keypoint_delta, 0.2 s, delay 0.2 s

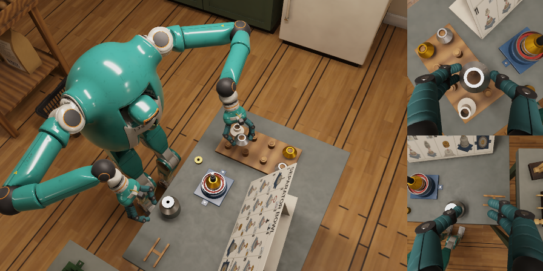R -275 1198 477, 44 87 -21, -43 0 -90, 46, tips 0 -32 145, 12 31 146, -12 31 147. L 60 1265 789, 23 88 -42, -93 8 -35, 52, tips 0 36 145, 12 -32 147, -12 -36 147. Base. Camera 1397, -6 84 54, 100 7 0

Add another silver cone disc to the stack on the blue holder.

R500500500501500504498500496t500501501i500500500m500500500 L441484426515499506487501495t500497499i500500500m500506499
